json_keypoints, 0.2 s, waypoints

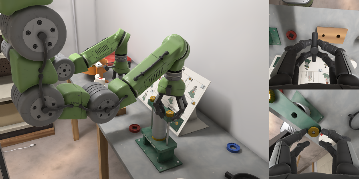R 511 -136 245, 0 0 -100, 65 -76 0, 38, tips 19 -27 146, 18 26 147, -18 21 145, -18 -21 145. L 500 263 171, -1 -1 -100, -1 100 -1, 7, tips 19 13 146, 18 -11 146, -18 -11 146, -18 12 146. Base. Camera 23 -776 756, 42 78 -46, 89 -46 2
{"right": {"points": [511.5, -135.7, 365.0, 492.5, -114.2, 245.0, 529.9, -157.9, 245.0], "thumb": [18.8, -27.4, 146.4], "index": [18.4, 26.2, 146.6], "middle": [-18.4, 20.6, 145.0], "ring": [-18.4, -20.9, 145.2]}, "left": {"points": [500.8, 264.2, 291.4, 499.9, 276.6, 171.3, 500.2, 249.2, 171.6], "thumb": [18.7, 12.8, 145.6], "index": [18.4, -10.7, 146.2], "middle": [-18.4, -11.0, 146.1], "ring": [-18.4, 12.5, 145.9]}, "base": [0.0, 0.0, 0.000]}

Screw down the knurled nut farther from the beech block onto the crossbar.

{"right": {"points": [513.5, -137.4, 365.3, 490.9, -120.4, 245.3, 535.3, -155.1, 245.3], "thumb": [18.8, -26.4, 146.6], "index": [18.4, 26.4, 146.5], "middle": [-18.4, 25.6, 146.0], "ring": [-18.4, -25.9, 146.2]}, "left": {"points": [500.8, 264.3, 291.8, 499.9, 273.0, 171.7, 500.2, 253.0, 171.9], "thumb": [18.7, -4.0, 137.6], "index": [18.4, 11.5, 135.1], "middle": [-18.4, 11.1, 135.1], "ring": [-18.4, -10.5, 134.8]}, "base": [-0.1, 0.1, 0.000]}
